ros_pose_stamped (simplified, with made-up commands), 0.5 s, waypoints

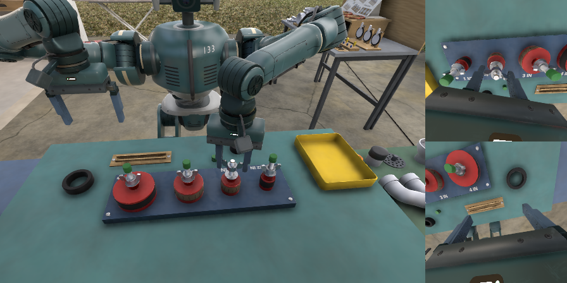R 388 -235 186, 0 0 -100, -1 -100 0, 110. L 497 80 111, 0 0 -100, -29 -96 0, 48. Base. Camera 837 -4 473, -76 8 -65, 10 99 1
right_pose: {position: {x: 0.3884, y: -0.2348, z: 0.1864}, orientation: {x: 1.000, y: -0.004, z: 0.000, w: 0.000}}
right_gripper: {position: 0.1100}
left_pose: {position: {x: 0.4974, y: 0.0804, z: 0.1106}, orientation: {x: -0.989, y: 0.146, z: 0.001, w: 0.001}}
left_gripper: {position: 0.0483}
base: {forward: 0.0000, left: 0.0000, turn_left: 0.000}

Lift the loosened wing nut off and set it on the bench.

right_pose: {position: {x: 0.3882, y: -0.2344, z: 0.1868}, orientation: {x: 1.000, y: -0.004, z: 0.001, w: 0.001}}
left_pose: {position: {x: 0.4984, y: 0.0812, z: 0.1138}, orientation: {x: -0.973, y: -0.231, z: -0.001, w: 0.001}}
left_gripper: {position: 0.0384}
base: {forward: 0.0001, left: 0.0000, turn_left: 0.000}
